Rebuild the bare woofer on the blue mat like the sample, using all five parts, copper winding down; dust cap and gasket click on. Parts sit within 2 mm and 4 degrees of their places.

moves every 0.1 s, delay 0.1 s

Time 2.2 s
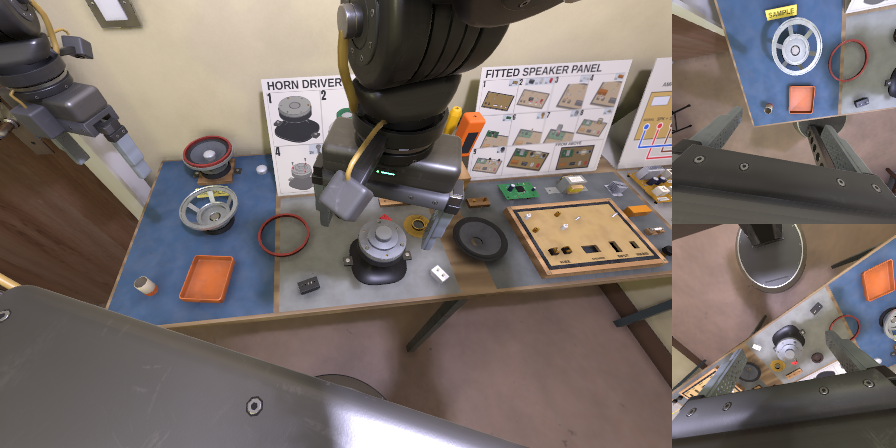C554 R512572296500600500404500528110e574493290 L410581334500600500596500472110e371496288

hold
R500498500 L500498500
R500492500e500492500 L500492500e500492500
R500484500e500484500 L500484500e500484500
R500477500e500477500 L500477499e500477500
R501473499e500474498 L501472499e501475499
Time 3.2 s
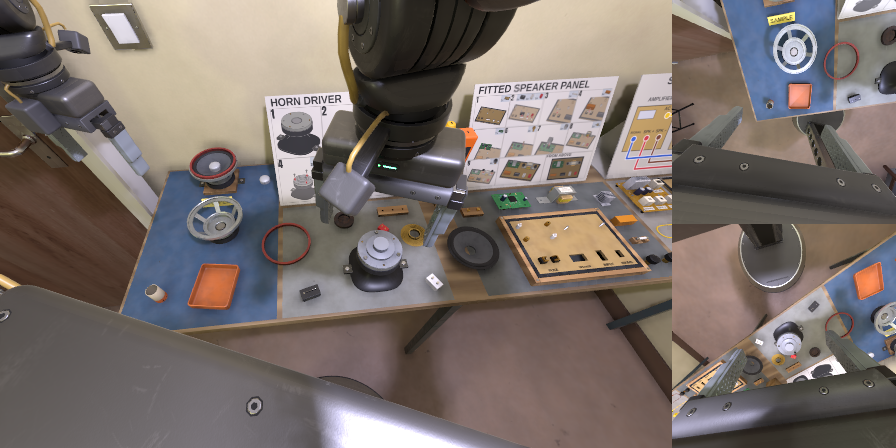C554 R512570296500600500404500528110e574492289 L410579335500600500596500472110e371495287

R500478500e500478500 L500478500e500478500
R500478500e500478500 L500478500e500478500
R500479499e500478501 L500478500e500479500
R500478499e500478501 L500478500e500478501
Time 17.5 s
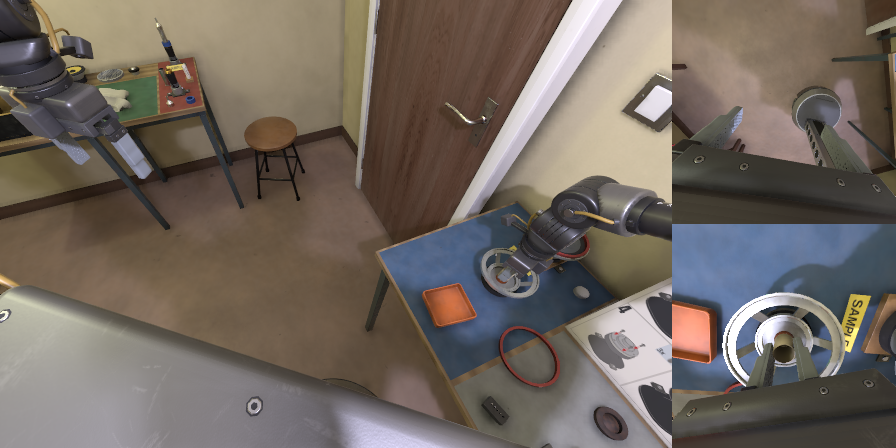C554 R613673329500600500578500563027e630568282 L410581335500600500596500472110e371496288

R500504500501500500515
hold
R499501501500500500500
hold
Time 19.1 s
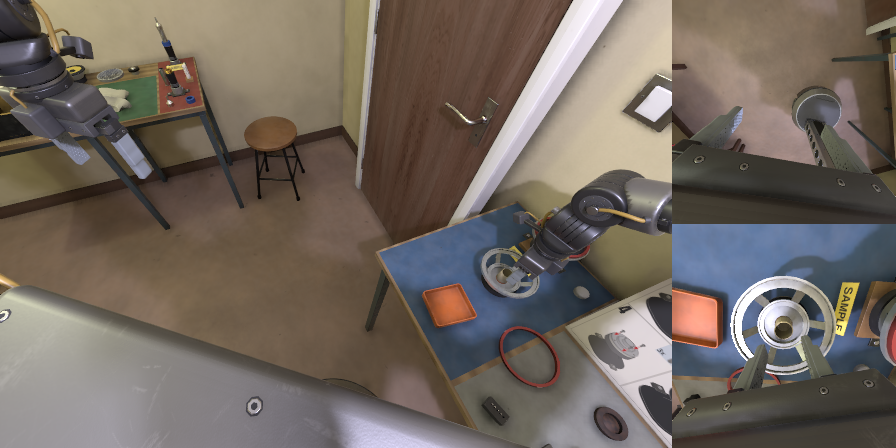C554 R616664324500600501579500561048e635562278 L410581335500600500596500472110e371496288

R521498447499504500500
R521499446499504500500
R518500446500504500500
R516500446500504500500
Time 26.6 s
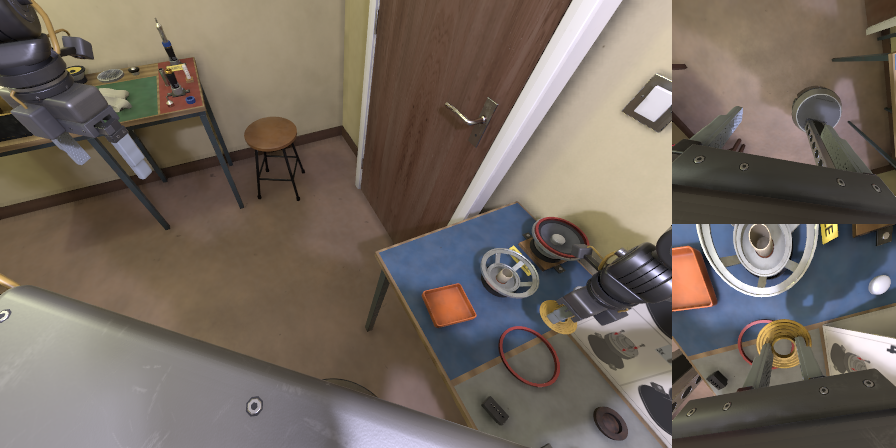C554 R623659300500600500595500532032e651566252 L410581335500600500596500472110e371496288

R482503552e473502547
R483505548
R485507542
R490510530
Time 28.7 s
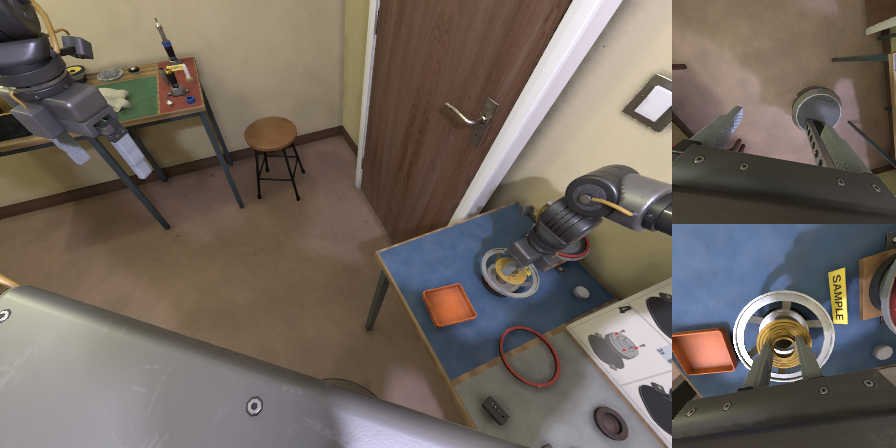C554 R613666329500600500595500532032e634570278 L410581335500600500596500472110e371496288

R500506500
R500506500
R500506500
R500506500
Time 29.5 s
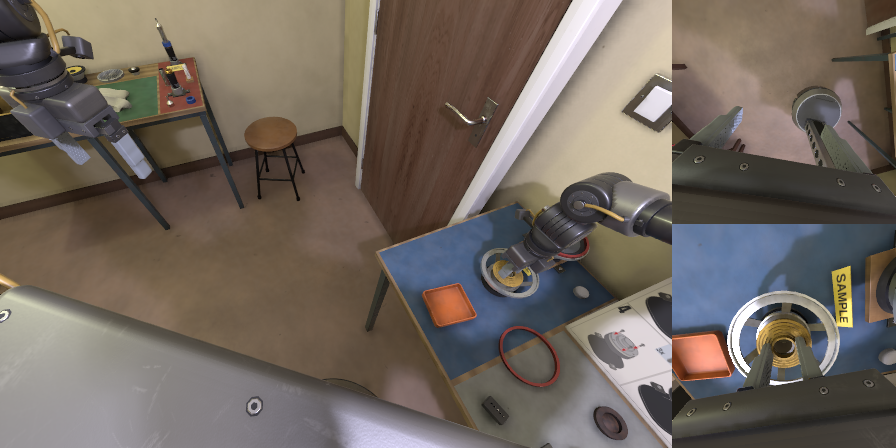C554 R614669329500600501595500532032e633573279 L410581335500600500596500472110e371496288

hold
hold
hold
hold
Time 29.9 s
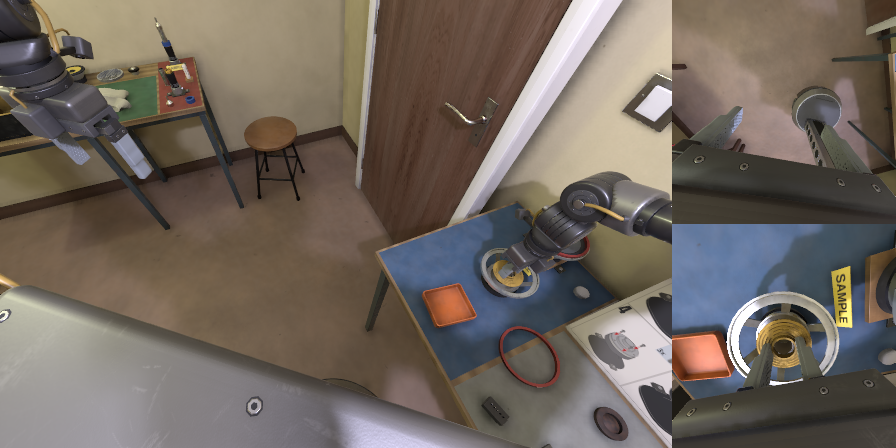C554 R613669329500600500595500532032e633572278 L410581334500600500596500472110e371496288

hold
R500501500
R500502500
R499503500
hold
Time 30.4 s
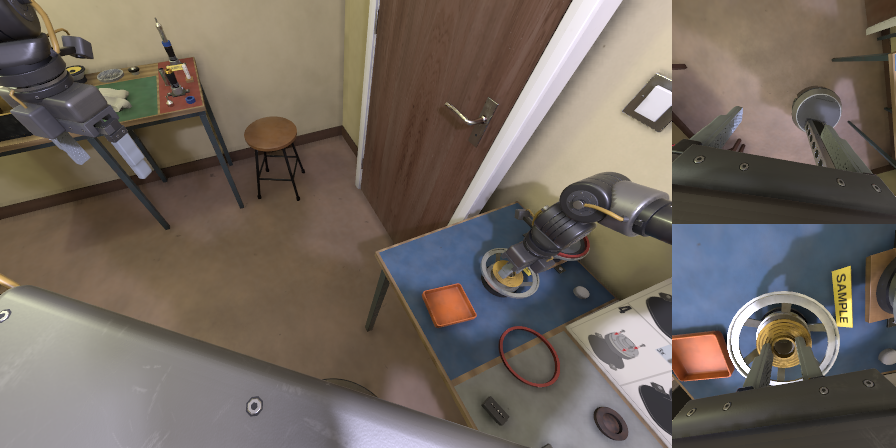C554 R613670329500600500595500532032e633573278 L410581335500600500596500472110e371496288

R500502500
R501502500
R500503499
R500503500
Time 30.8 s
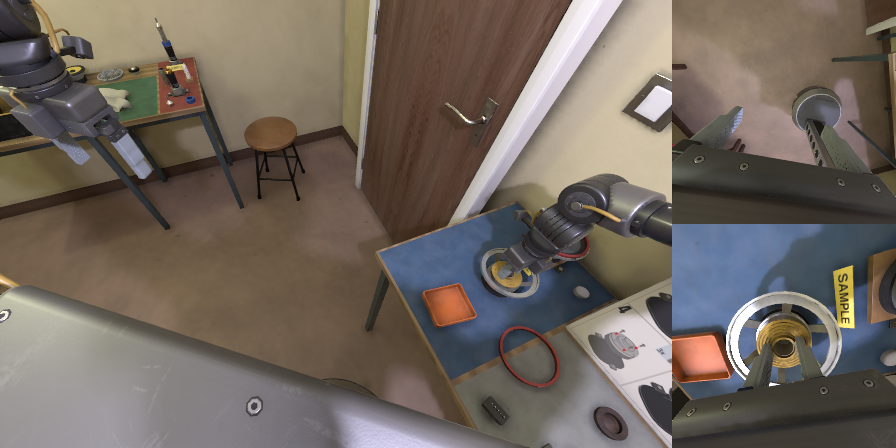C554 R613671329500600500595500532032e632573279 L410581335500600500596500472110e371496288

R500503500
R500503500
hold
R500503500
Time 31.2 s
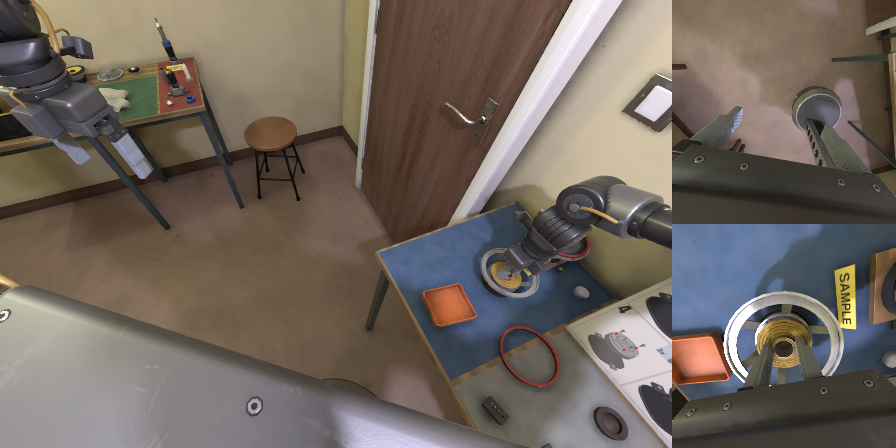C554 R613672329500600500595500532032e632574279 L410581335500600500596500472110e371496288

R500503500
R500503500
R500502500
R500502499
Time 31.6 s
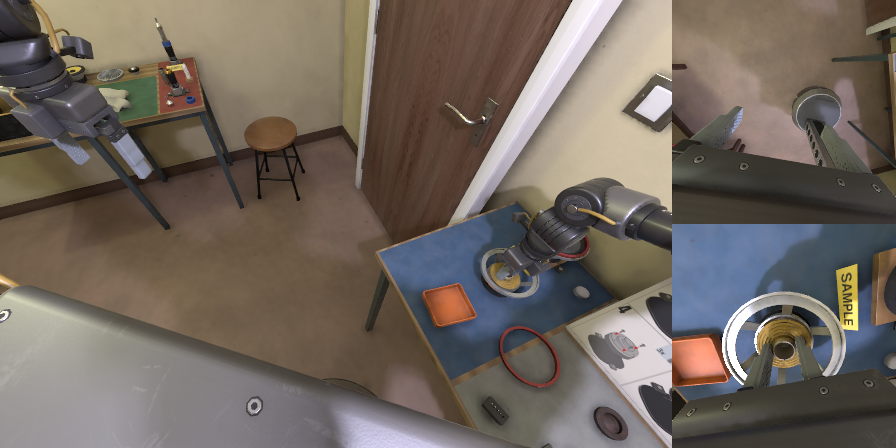C554 R613673329500600500595500532032e632575279 L410581335500600500596500472110e371496288

R500503499
R501503500
R501503500
R500502500
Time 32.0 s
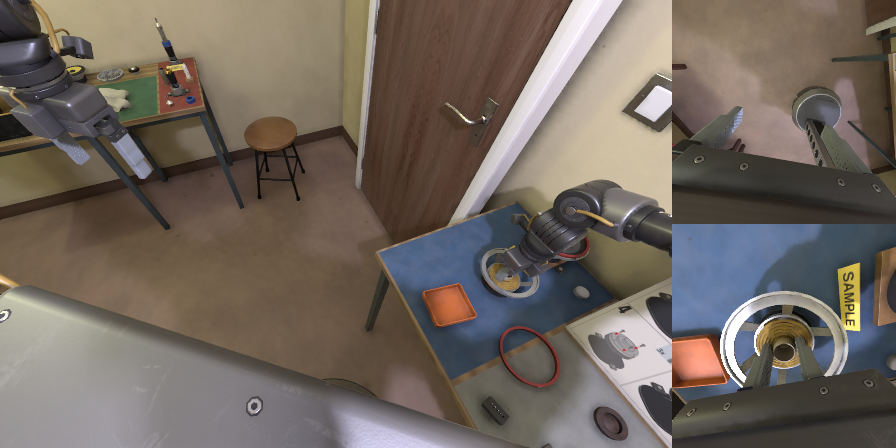C554 R613674329500600500595500532032e632575279 L410581335500600500596500472110e371496288

R500502500
R500502500
R500503500
hold
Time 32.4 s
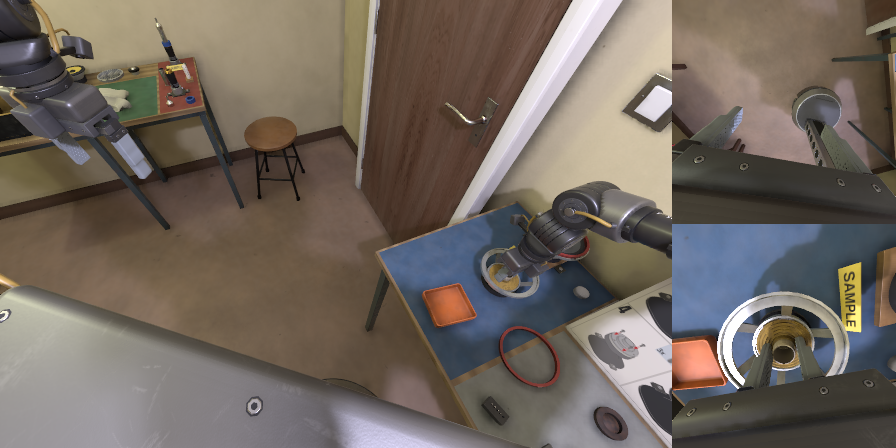C554 R613675329500600500595500532032e631576279 L410581335500600500596500472110e371496288

R500503500
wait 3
R500502499
R499502499
R499502500
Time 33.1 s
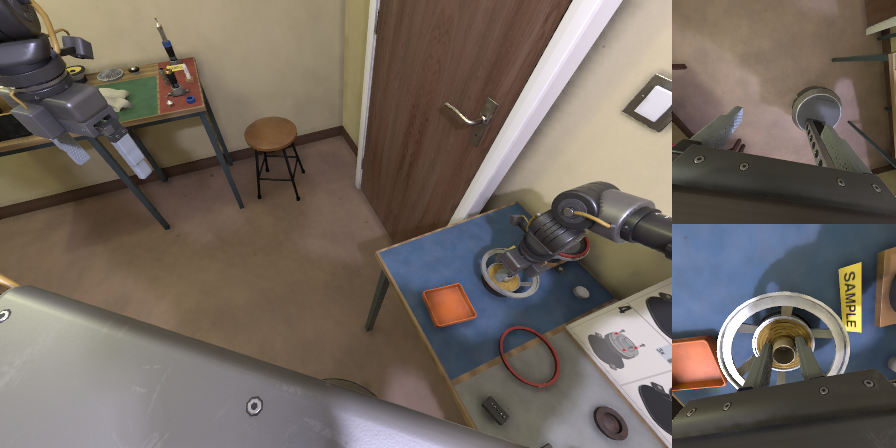C554 R614675329500600500595500532032e631576279 L410581335500600500596500472110e371496288

R499503501
R500502501
hold
R501502501
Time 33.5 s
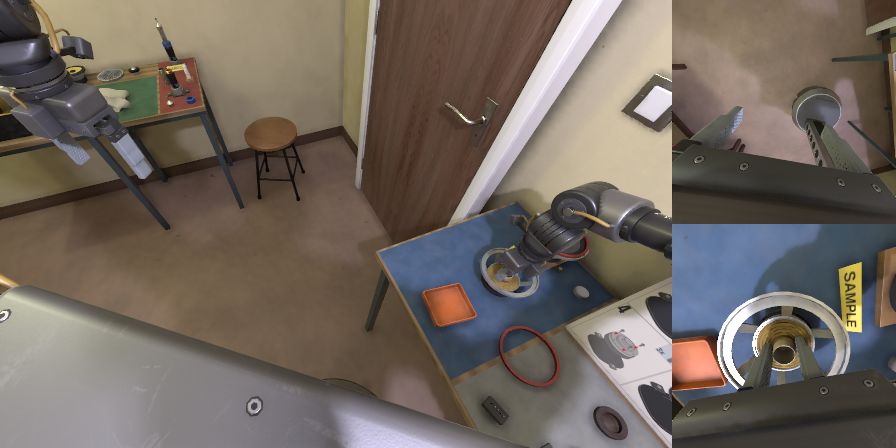C554 R613675329500600500595500532032e631576280 L410581335500600500596500472110e371496288

R502503501
R502502500
R501502499
R501502498
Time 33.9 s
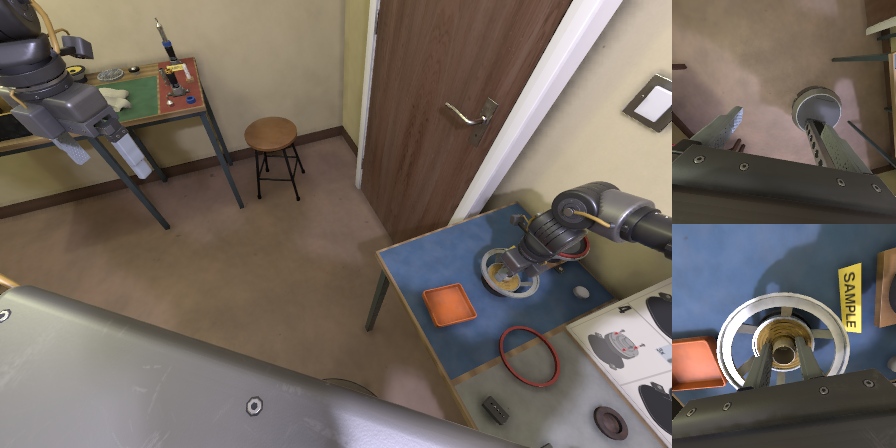C554 R614675329500600500595500532032e631576279 L410581335500600500596500472110e371496288

R501503498
R501503497
R500502497
R499502498
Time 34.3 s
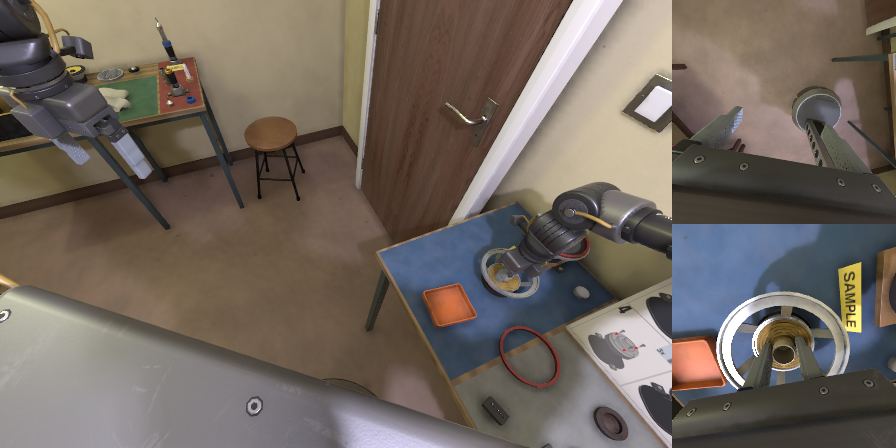C554 R614675329500600501595500532032e632576279 L410581335500600500596500472110e371496288

R499503498
R499503499
R499503500
R499502500
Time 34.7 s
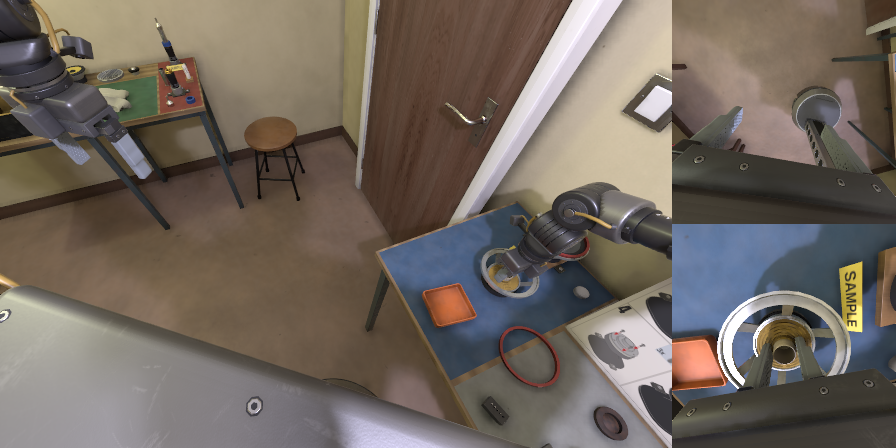C554 R613675329500600501595500532032e632576279 L410581335500600500596500472110e371496288

R498502501
R499502502
R500503503
R501502503
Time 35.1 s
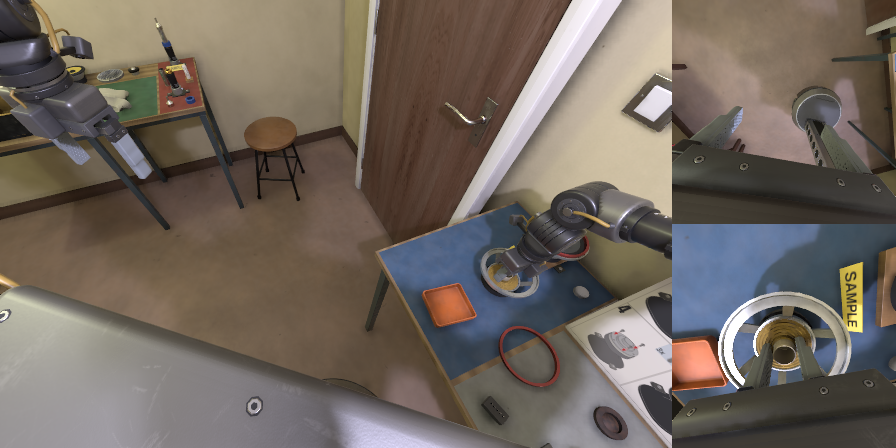C554 R613675329500600500595500532032e631576279 L410581335500600500596500472110e371496288

hold
R502502503
R503502502
R503502502
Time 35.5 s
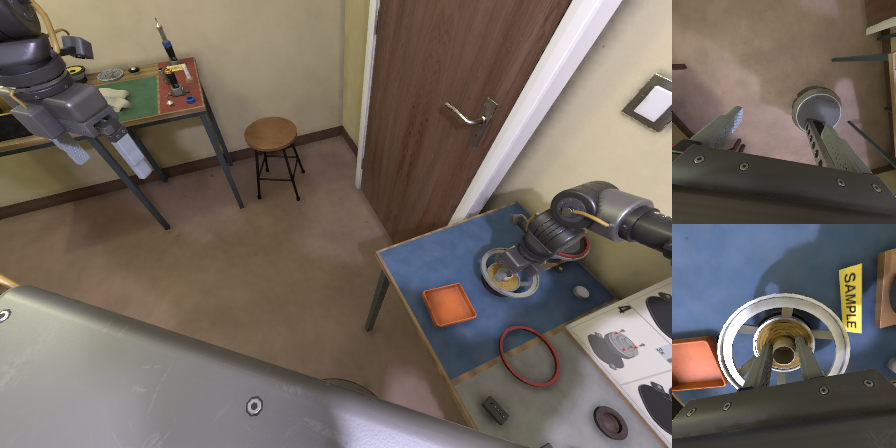C554 R613675330500600500595500532032e631576280 L410581335500600500596500472110e371496288

R503502502
R504502501
R505503501
R505502500
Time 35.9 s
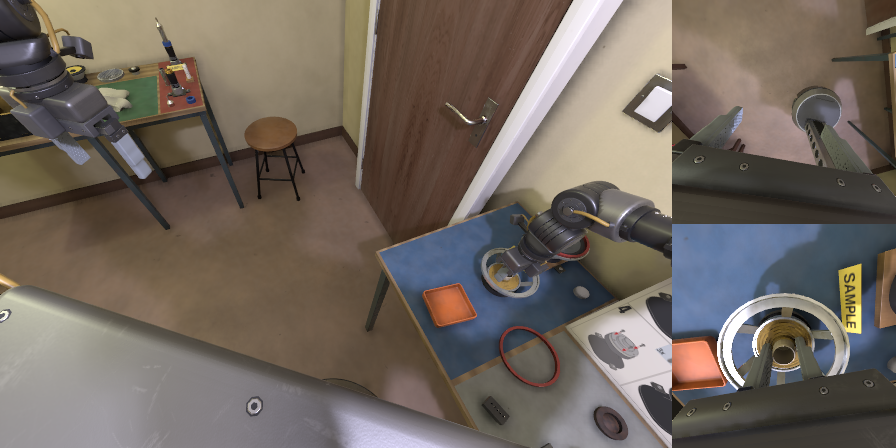C554 R614675329500600500595500533032e631576280 L410581335500600500596500472110e371496288

R505502499
R504502498500500500500
R504503497
R503503496
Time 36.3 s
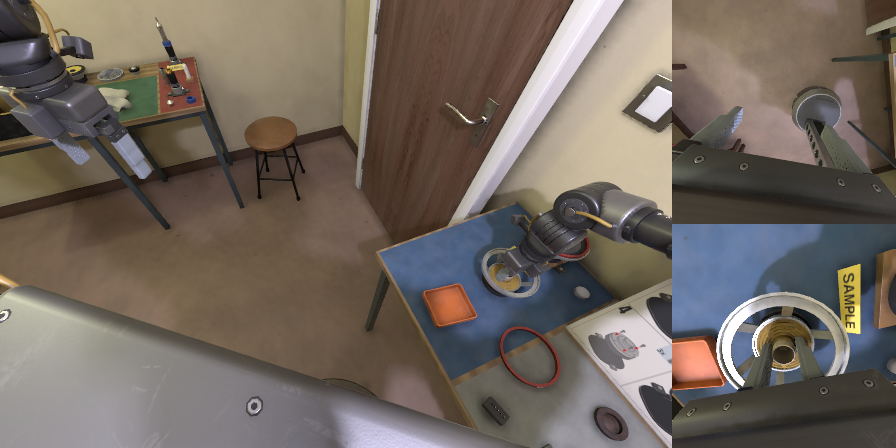C554 R614675329500600500594500533032e632576279 L410581335500600500596500472110e371496288

R502503495
R502502495
R501503494
R499503494
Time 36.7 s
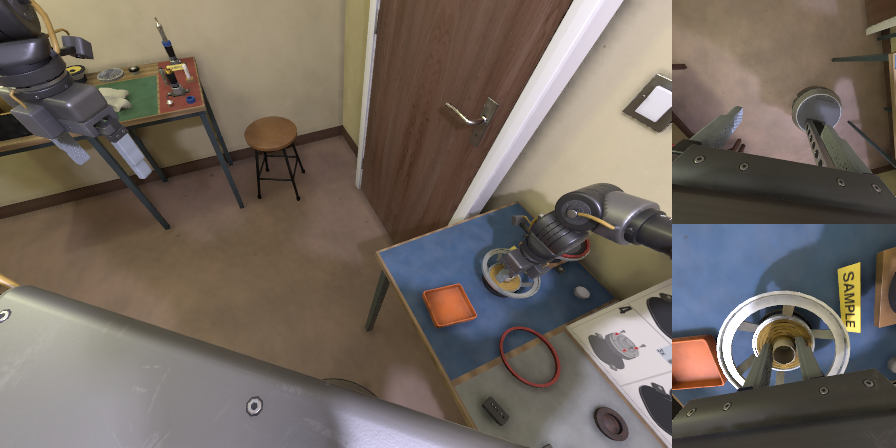C554 R614675328499600501595500533032e632576278 L410581334500600500596500472110e371496288

R498503495
R498503496
R497503497
R496502498
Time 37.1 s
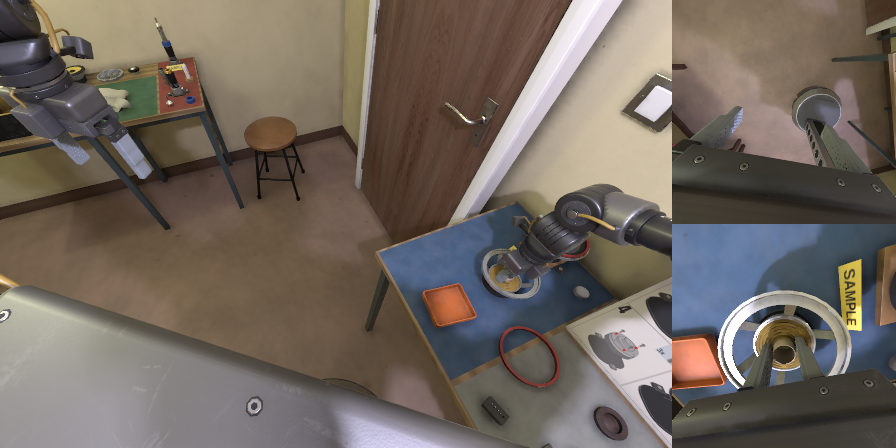C554 R614675328500600501595500532032e632576278 L410581335500600500596500472110e371496288

R495503499
R494503500
R494502502
R494502503
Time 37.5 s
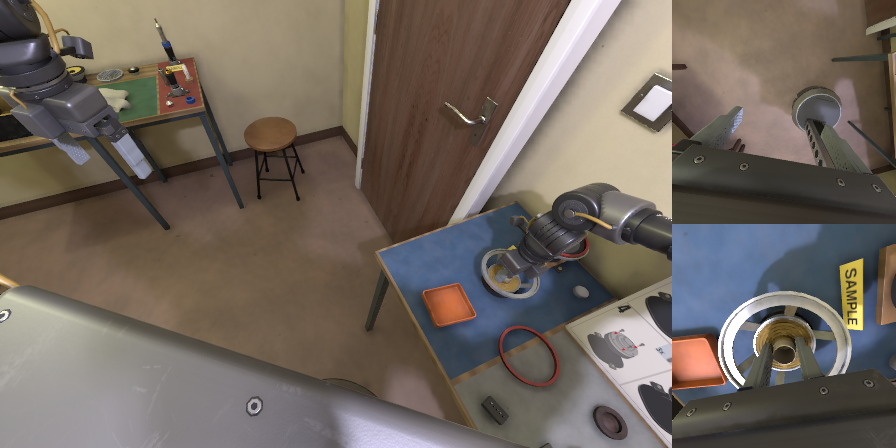C554 R613675328500600500595500532032e632576279 L410581335500600500596500472110e371496288

R496502503
R498502502
R500502502
R500502501
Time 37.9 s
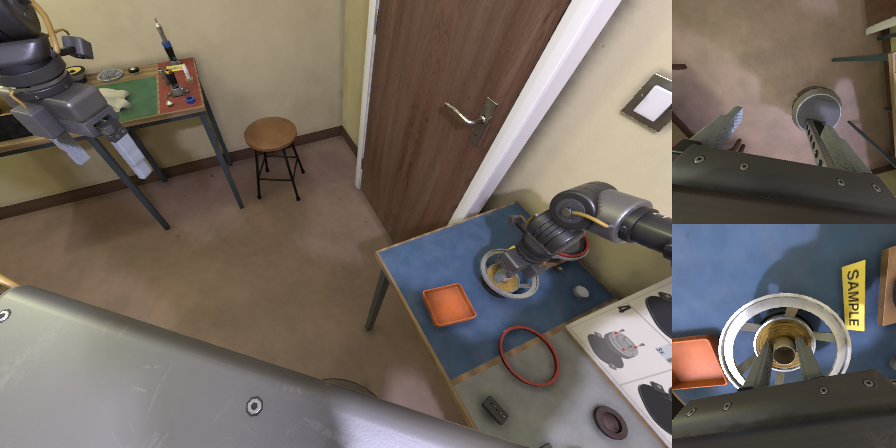C554 R613675329500600500595500533032e631576280 L410581335500600500596500472110e371496288

R501502501
R501502500
hold
R501502500
R501502501
R501502502
R501502503
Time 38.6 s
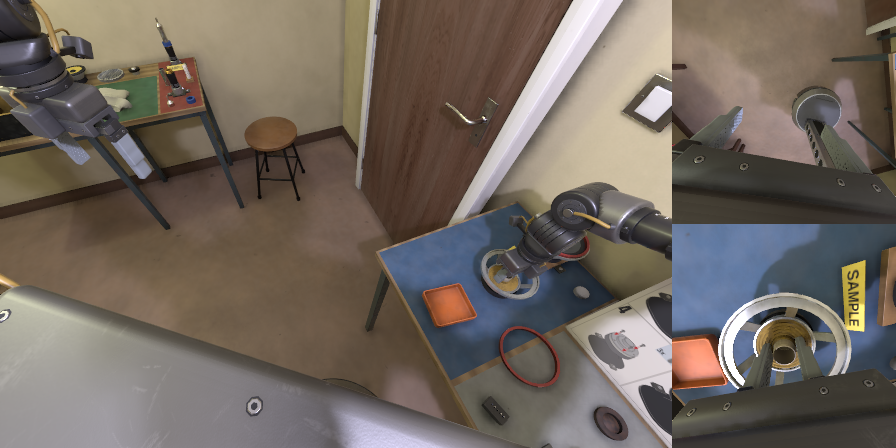C554 R613675328500600500595500533032e632576279 L410581335500600500596500472110e371496288

R502503503
R503502503
R502502504
R502503505
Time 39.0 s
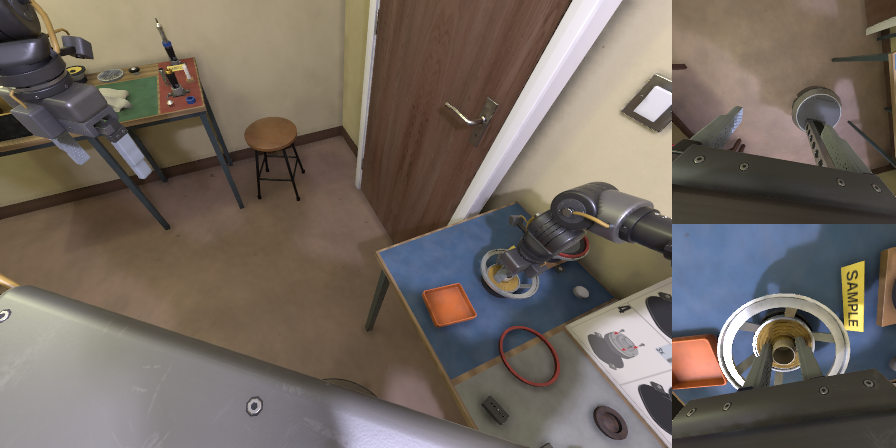C554 R613675329500600500594500533032e631576280 L410581335500600500596500472110e371496289

R503503504
R501501501500500500500
hold
R500501500
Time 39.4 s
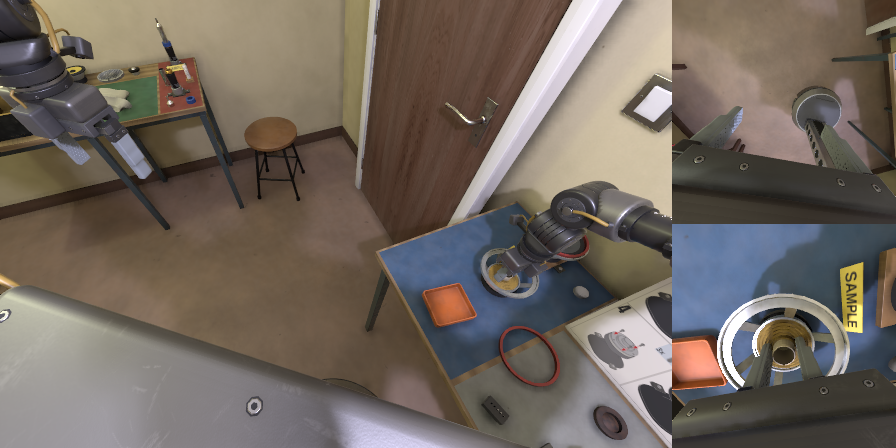C554 R614675329500600500595500533032e631576280 L410581335500600500596500472110e371496288

hold
hold
R500501500500500500514
hold
hold
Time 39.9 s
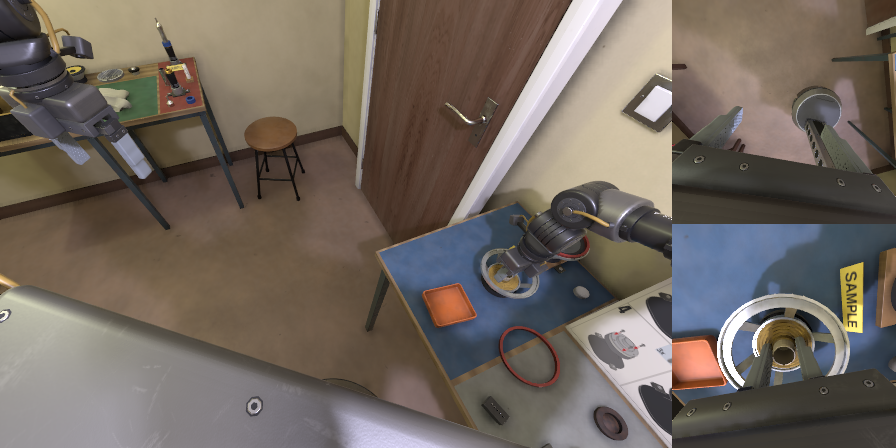C554 R613675329500600500595500533032e631576279 L410581335500600500596500472110e371496288

hold
hold
hold
R500489500
R501477498500500500478
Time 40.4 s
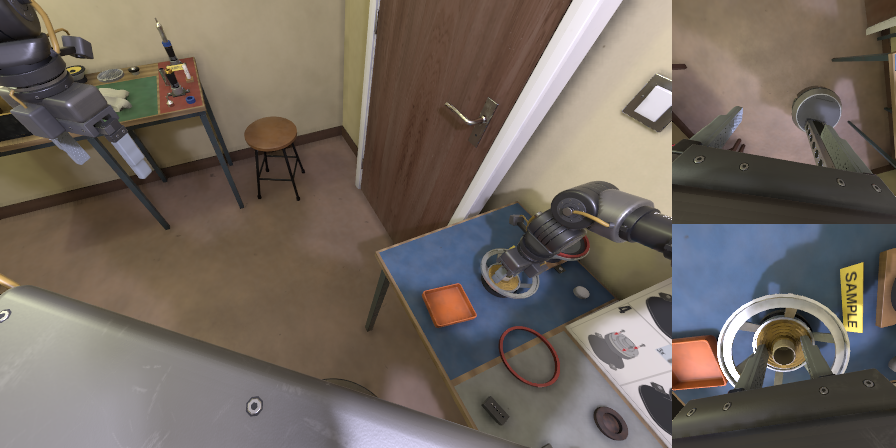C554 R613675329500600500595500533046e631576279 L410581335500600500596500472110e371496288

R504469488500502499500
R507472473500505498500
R512481459501508498500
R517491449501510498500
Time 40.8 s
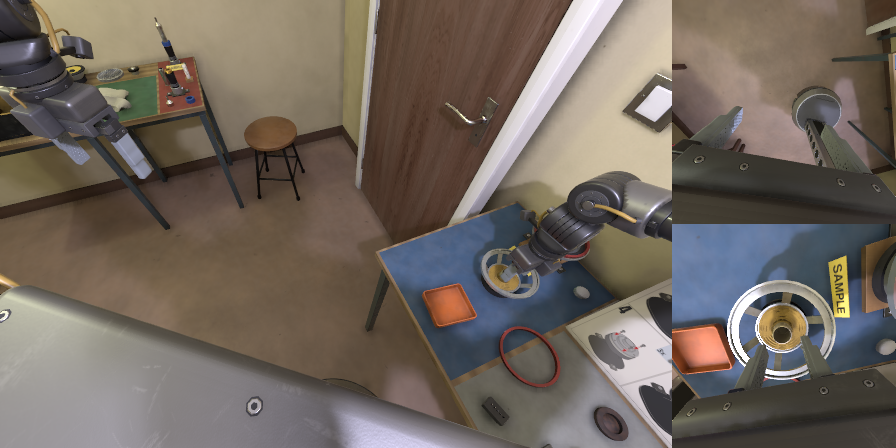C554 R615665324501600500595499530046e637570274 L410581334500600500596500472110e371496288

R520497443500511497500
R520498444500511497500
R520499444500511497500
R521499443500511497500
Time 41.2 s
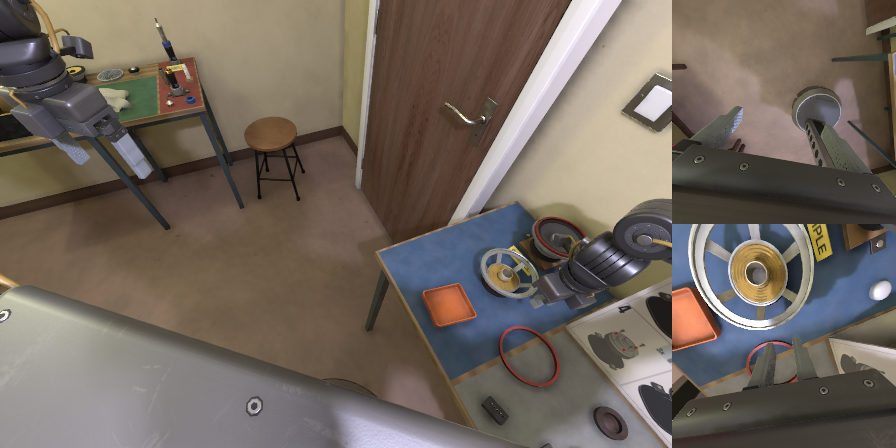C554 R621663303506600501599494516024e647569257 L410581335500600500596500472110e370496288

R520499443500511496500
R520499442500511496500
R520500443499511497500
R519500442499511497500
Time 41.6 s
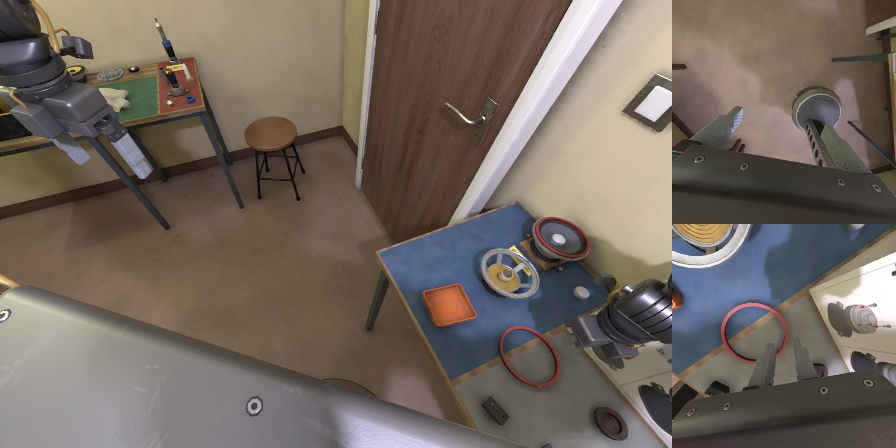C554 R629662281511599500599489501024e655567238 L410581335500600500596500472110e371496288

R518500442499511496500
R516500442499511496500
R515501442499511497500
R513501441499511497500
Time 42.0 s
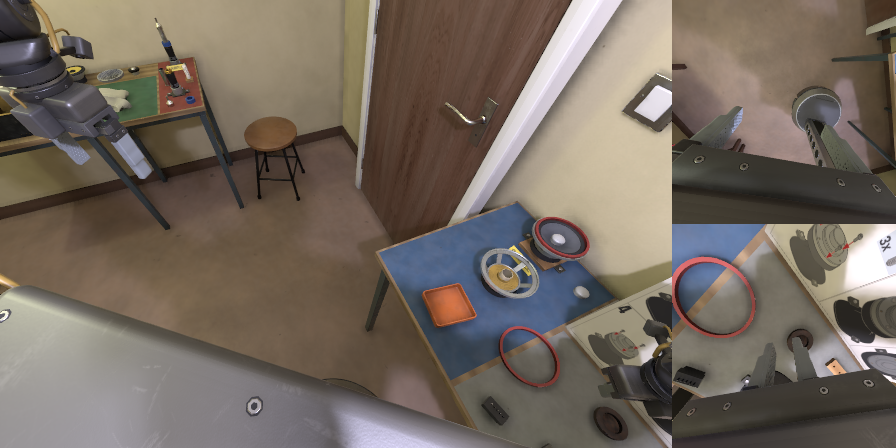C554 R636662258516599497598484486024e657564217 L410581335500600500596500472110e371496288

R512501441499511496500
R510501440499511496500
R507501440499511496500
R505501439499511497500e487480453
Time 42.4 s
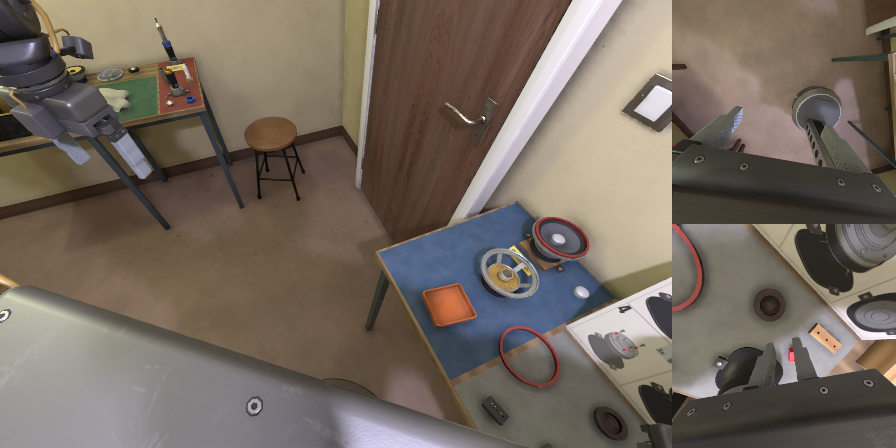C554 R641663234520598493594479471024e656559198 L410581335500600500596500472110e371496288

R502502440499511497500e487482455
R498502440499511497500
R494503439498511497500
R491503439498511497500
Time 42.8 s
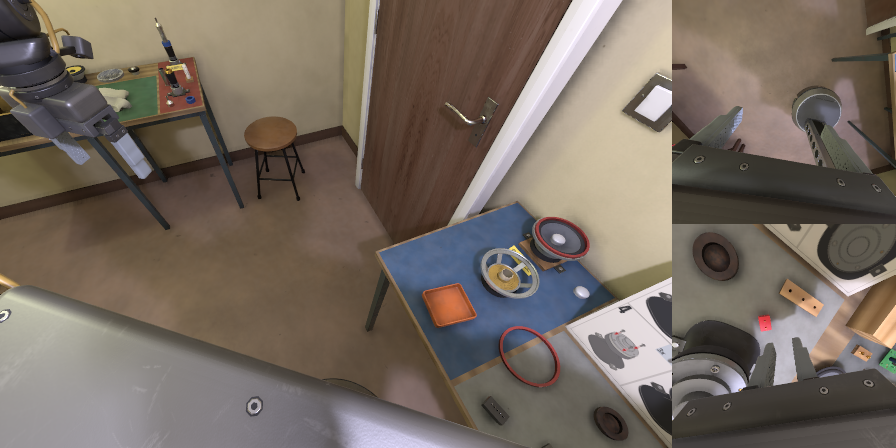C554 R642663210523597489587475458024e651551181 L410581335500600500596500472110e371496288

R486504442498511497500
R481505443498511497500
R478506449498510497500e498491497
R477507456498509497500e507498512
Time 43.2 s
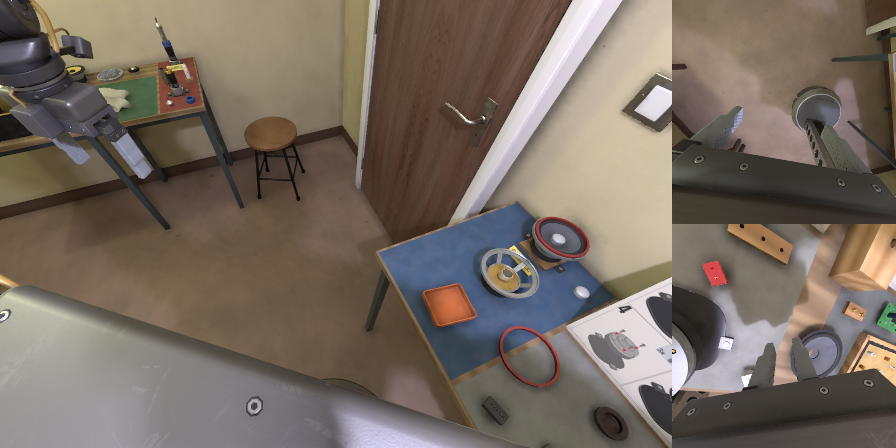C554 R636665187525595482578470446024e646545171 L410581335500600500596500472110e371496288

R479507468499507498500e511508521
R485507480499505499500e510514520
R492505490e507510514
R497503497e504506509
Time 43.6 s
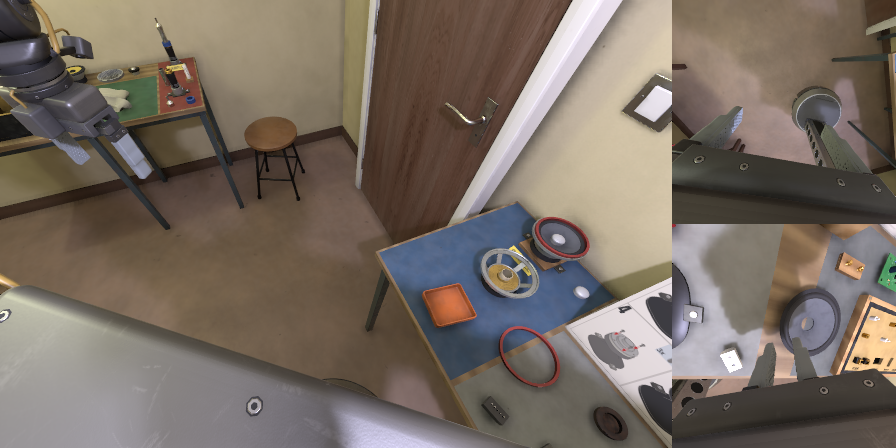C554 R628668173525594477572466439024e649547176 L410581335500600500596500472110e371496288

Re502501504
hold
Re502500505
hold
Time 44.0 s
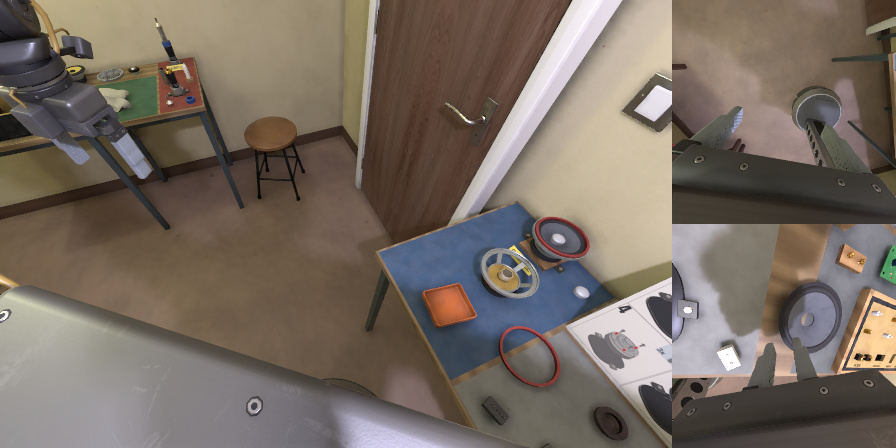C554 R627668172525594477571466439024e650548179 L410581335500600500596500472110e371496288

hold
hold
hold
R503507499501501499500
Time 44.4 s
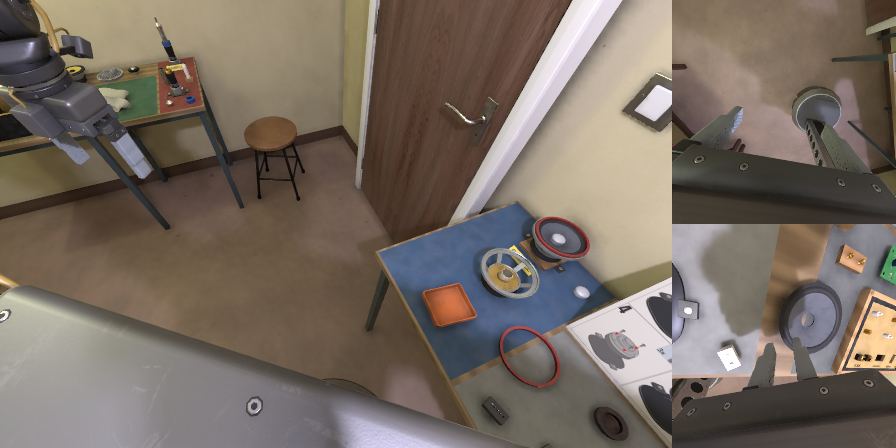C554 R627668172525594477571466439024e650548180 L410580335500600500596500472110e371496288

R506515498e506517513
R507522497e507523518
R507523496e506524517
R506520496e504520513
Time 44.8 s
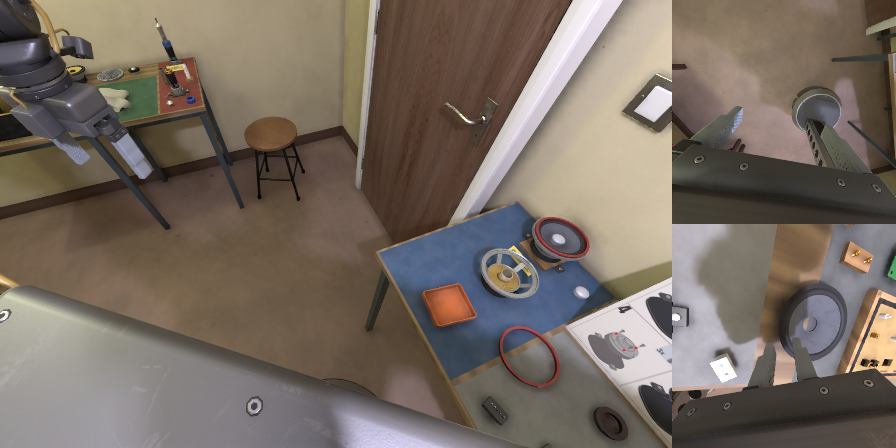C554 R630675171526594478571466438024e652554184 L410581335500600500596500472110e371496288

R504514496
hold
R500502499
hold
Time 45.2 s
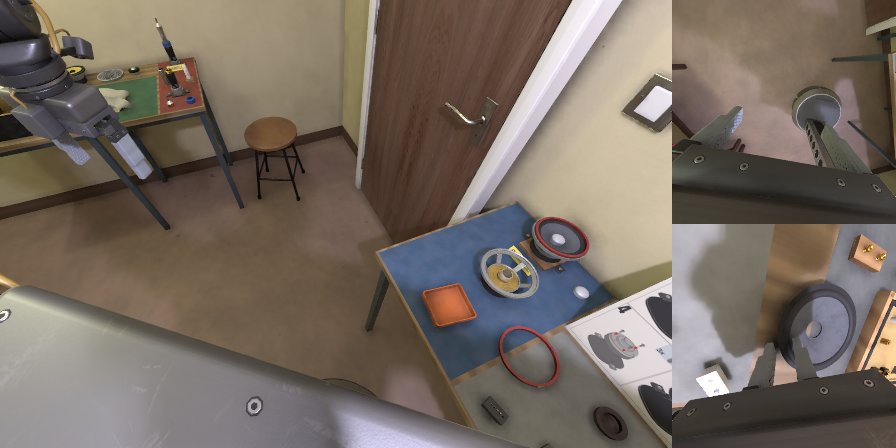C554 R631680170526594478570466438024e653560188 L410581335500600500596500472110e371496288

R500500500500500500476
hold
hold
hold
